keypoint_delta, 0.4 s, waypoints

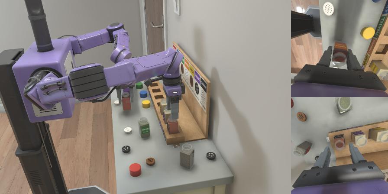R 68 534 864, 0 100 1, -14 0 99, 58. L -131 576 1061, 0 100 0, 100 0 4, 45. Base. Camera 660, -3 47 88, 100 7 0

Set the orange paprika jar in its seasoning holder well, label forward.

R499470461507499496534499498 L532482505487500518515501484 B500500500
